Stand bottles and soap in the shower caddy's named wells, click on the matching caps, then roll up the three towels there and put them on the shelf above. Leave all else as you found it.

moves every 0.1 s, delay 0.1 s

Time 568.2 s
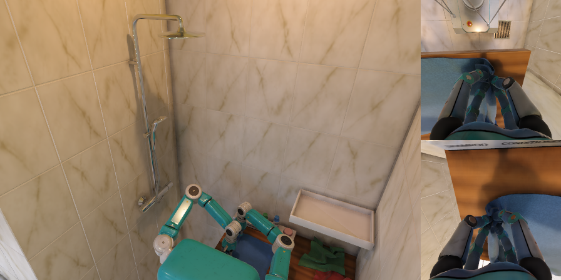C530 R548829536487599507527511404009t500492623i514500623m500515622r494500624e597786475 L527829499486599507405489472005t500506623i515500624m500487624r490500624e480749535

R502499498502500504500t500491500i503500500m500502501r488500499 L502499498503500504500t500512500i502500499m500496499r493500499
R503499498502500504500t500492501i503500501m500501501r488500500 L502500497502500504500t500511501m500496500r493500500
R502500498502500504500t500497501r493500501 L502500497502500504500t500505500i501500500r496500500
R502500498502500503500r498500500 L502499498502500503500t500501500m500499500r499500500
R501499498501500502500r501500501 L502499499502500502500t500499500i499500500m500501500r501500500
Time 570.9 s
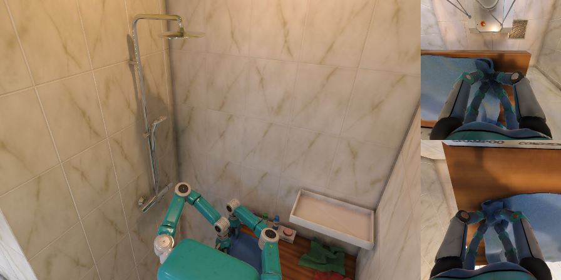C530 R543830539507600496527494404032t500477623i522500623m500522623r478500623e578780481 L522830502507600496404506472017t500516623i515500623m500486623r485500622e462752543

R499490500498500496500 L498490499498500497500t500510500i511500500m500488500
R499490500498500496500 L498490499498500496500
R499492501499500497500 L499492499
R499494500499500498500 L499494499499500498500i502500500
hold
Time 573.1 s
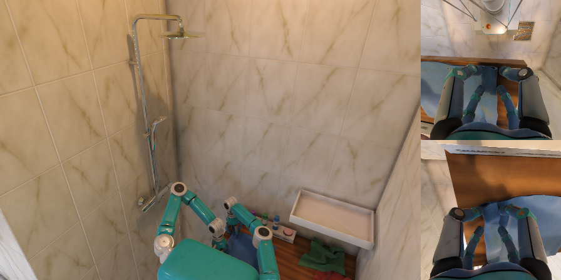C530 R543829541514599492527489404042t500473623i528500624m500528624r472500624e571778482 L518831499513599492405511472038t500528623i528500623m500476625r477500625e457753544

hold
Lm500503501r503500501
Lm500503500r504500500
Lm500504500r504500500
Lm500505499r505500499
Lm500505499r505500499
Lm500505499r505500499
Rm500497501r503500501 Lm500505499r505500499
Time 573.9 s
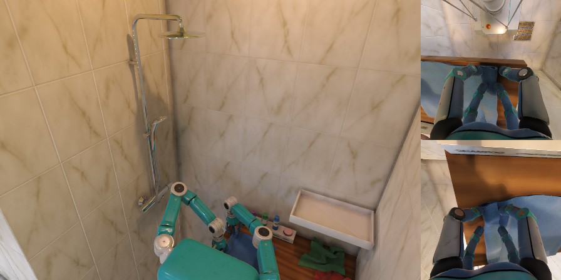C530 R543829541514599492527489404042t500473623i528500624m500528624r472500624e571778482 L518831499513599492405511472032t500528623i528500623m500483625r483500625e457753544

Lm500505499r505500498
Lm500505498r506500498
Rm500497501r503500501 Lm500505498r505500498
Rm500497501r503500501 Lm500505498r505500498
Lm500504499r505500498
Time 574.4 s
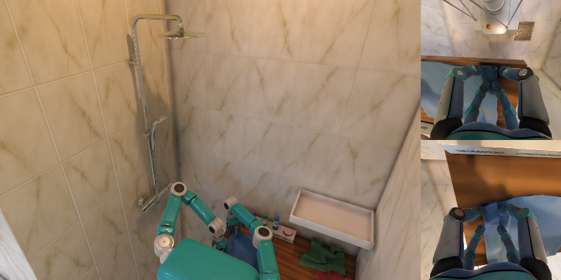C530 R543829541514599492527489404038t500473623i528500624m500524625r476500625e571778482 L518831499513599492405511472024t500528623i528500623m500490622r491500622e457753544

Rm500497500r504500500 Lm500504499r505500499
Rm500496500r504500500 Lm500505499r504500499
Rm500496500r505500500 Lm500505498r505500498
Rm500496500r505500499 Lm500506497
Rm500495499r506500499
Rm500494499r506500498
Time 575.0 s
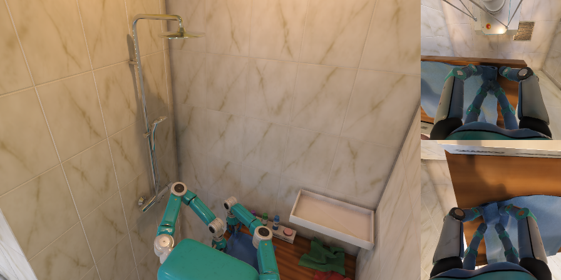C530 R543829541514599492527489404032t500473623i528500624m500519625r482500625e571778482 L518831499513599492405511472022t500528623i528500623m500493622r494500622e457753544

Rm500494498r506500498
Rt500501500i498500500m500507499r493500499 Lt500498500i498500500m500492500r491500500
Rt500499500i500500499m500513499r485500500 Lt500500499i500500501m500479501r479500501
R500499499501500501500r486500500 L499499499t500501500i501500500
R500500500502500502500t500499500 Lt500501500i501500500
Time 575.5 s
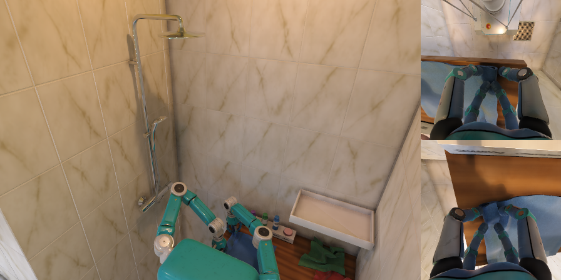C530 R543829541514599492527489404036t500473623i527500623m500522624r478500624e571778482 L518831499513599492405511472032t500527623i527500624m500482623r483500622e457753544

R501500500502500503500 L499499498
R501499500501500503500 L499499498r497500500
R501499500501500502500
L499499499
R499499499
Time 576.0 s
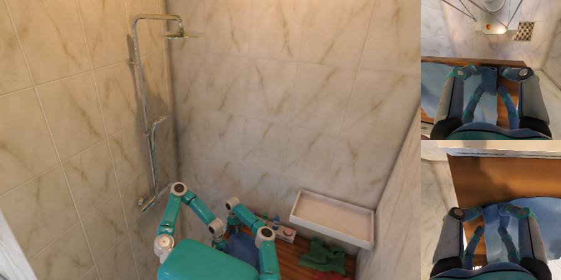C530 R544830542509599495527493404042t500472623i528500623m500527624r473500623e575779482 L518831498513599492405511472043t500528623i528500623m500472623r472500623e457753544

hold
hold
R500501499 L500500499
R500503499 L500503499
R500506499 L500505499
R499508500 L499506500
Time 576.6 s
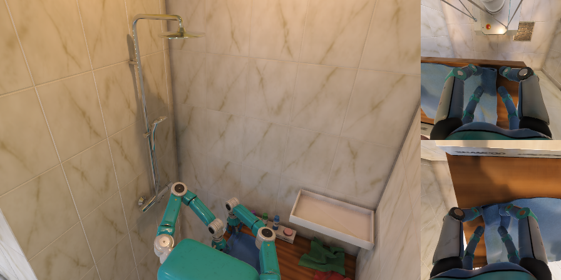C530 R544831542509599495527493404042t500472623i528500623m500527624r473500623e575780482 L518833498513599492405511472043t500528623i528500623m500472623r472500623e458754544

R499508500 L499505500
R499505499 L500504499
R500502499
hold
Rm500501500 L499499500
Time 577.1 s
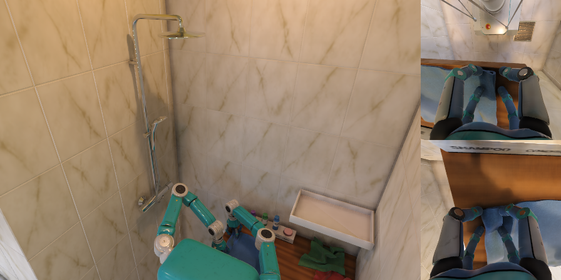C530 R544835542509599495527493404042t500472623i528500623m500527623r473500623e574782482 L518835498514599492405511472043t500528623i528500623m500472623r472500623e458755544

Ri500500501
hold
Rm500501500
Lm500503501r503500501
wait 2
Lm500503501r503500501
Rm500501500 Lr503500501
Ri500500499 Lm500503501
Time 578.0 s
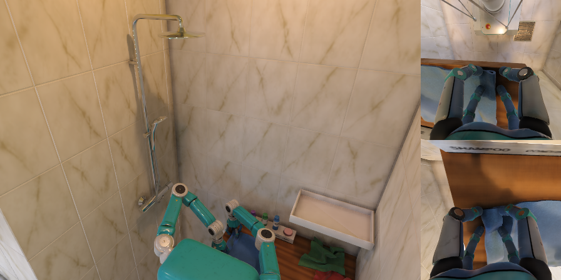C530 R544835542509599495527493404042t500472623i528500623m500528623r473500623e574782482 L518835498514599492405511472040t500528623i528500623m500475626r478500625e458755544

Lr503500501
Lr503500501
Rt500500499 Lm500503500r503500500
Ri500500501 Lr503500500
Rm500501501 Lm500503500r503500500
Lr503500500
Rt500500501 Lm500503500r504500500
Rm500497501r503500501 Lr504500499
Lm500503500r505500499
Lm500504500r505500499
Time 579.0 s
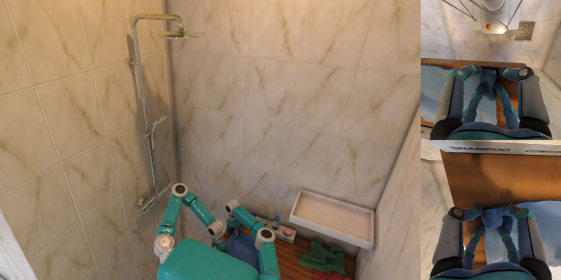C530 R544835542509599495527493404041t500472623i528500623m500527624r474500624e574782482 L518835498514599492405511472038t500528623i528500623m500477626r484500625e458755544

Rm500497501r503500501 Lr505500499
Rr503500501 Lm500505500r505500499
Rm500497501 Lm500505499r505500498
Rr503500501 Lm500506499r506500498
Lm500506498r505500498
Rm500497501r503500501
Rr504500500 Lm500506498r503500499
Rr505500500
Rr505500499 Lm500505499
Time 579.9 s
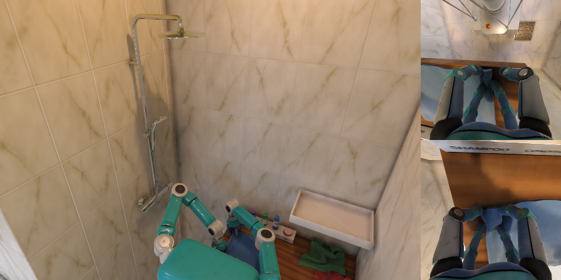C530 R544834541510599495527492404039t500472623i528500624m500525626r480500627e574782482 L518835498514599492405511472035t500528623i528500623m500480626r493500623e458755544

Rm500496500r506500498 Lm500505499
Rr506500498
Rr506500498 Lm500506499
Rm500495500 Lm500506498
Rm500495499r505500498
Rm500494499r505500499 Lm500507498
Rr505500499 Lm500506498
Rm500494499r505500499
Rr506500498
Rm500494498r507500497
Rm500494498
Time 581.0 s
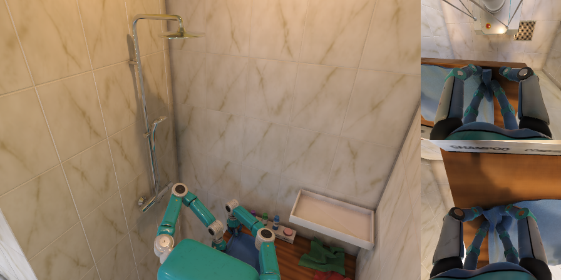C530 R544834541510599495527492404036t500472623i528500624m500522627r490500625e574781482 L518835498514599493405511472033t500528623i528500623m500481626r493500623e458755544

hold
hold
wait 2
R500500500 L499500499
L499499499
R500499500501500501500 L499498499501500501500
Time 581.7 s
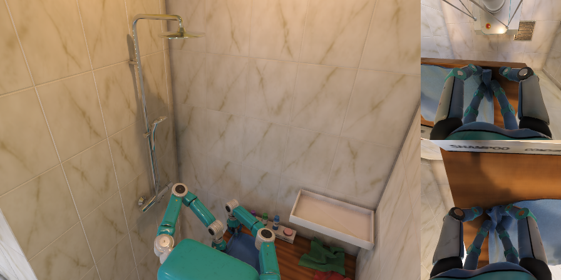C530 R544834541510599495527492404035t500472623i528500624m500521626r493500623e574781482 L518835498514599492405511472033t500528623i528500623m500482626r493500623e458755544

R500497500m500495499 L500498499
R500497500501500501500m500495499 L500498499500500501500m500506498
R499497500501500501500m500495499 L500497499500500501500
Rm500495499
R500499499m500494498 Lm500506498
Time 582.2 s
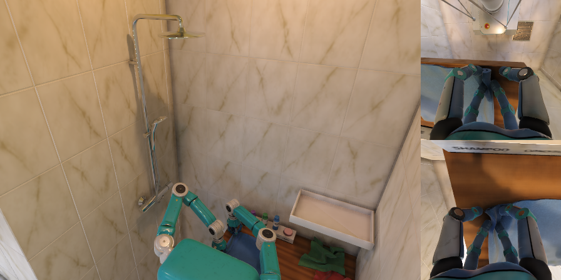C530 R544833541508600496527494404032t500472623i528500624m500518626r494500623e576781481 L518834498512599493404510472031t500528623i528500623m500483626r493500623e459754544

R500499499m500494498
Rm500494498
hold
R500497499501500501500 L500497499501500502500
R502495499501500502500m500494498 L501495498502500504500m500506498
R504493498502500504500 L504492497503501506500
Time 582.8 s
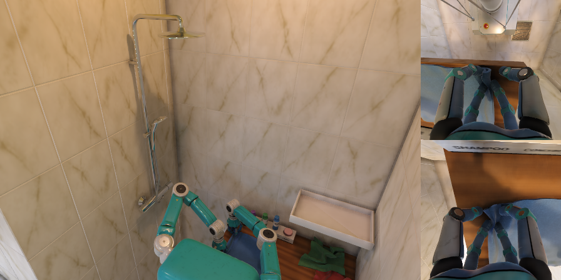C530 R544833541506600497527495404031t500472623i528500624m500516626r494500623e578781481 L518833498509599495404508472031t500528623i528500623m500484626r493500623e461753543

R505492496503500505500 L506491496505500508500
R508493495504500507500m500494498 L508492494506500510500m500506498
R509494494505500509500 L509494493505500510500
R509495494505500510500 L510495493505500509500
R509496494505500510500 L510496494505500509500m500506498
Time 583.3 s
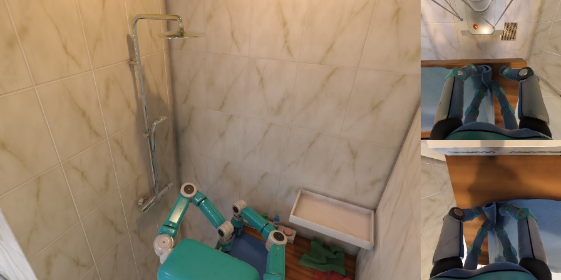C530 R548830539493600505527506404030t500472623i528500624m500516626r494500623e592784477 L522830496493600504404494473030t500528623i528500623m500484626r493500623e475749537

R509496494505500510500m500494498 L510498493506500510500
R509497495505500510500 L510499493506500511500
R507499496505500509500 L507499494505500509500m500506498e524498484
R505499497503500506500 L505499496503500506500e516498488
R502499498501500503500
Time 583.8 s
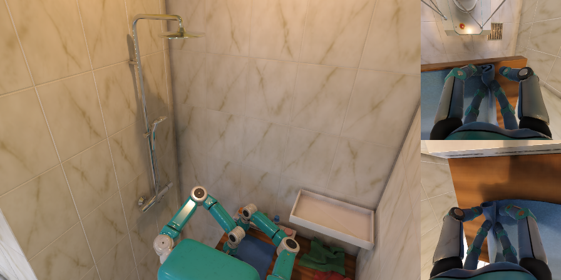C530 R552830537477596513525519405030t500472623i528500624m500516626r493500623e604789471 L527830493476596513406480472030t500528623i528500623m500485626r493500623e488748529

R500498499501500501500 Lm500507498
Rm500494498
Lm500507497
L500499499501500500500m500507497
R501499499500500501500 L501500498501500501500
